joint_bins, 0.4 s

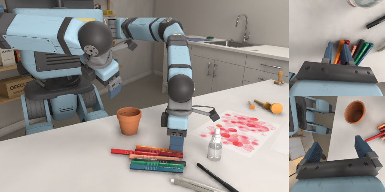R joints 97 15 -99 64 -41 98 -57, 638 -40 1109, -59 28 -76, 79 38 -48, 94. L joints 93 9 -119 49 -67 71 -98, 789 125 928, 0 0 -100, 73 -69 0, 24. Torso joints 291. Camera 1265 -285 1301, -80 50 -34, 52 85 1

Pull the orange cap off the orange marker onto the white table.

128 128 128 128 128 128 128 255 126 128 128 127 127 127 128 66 128
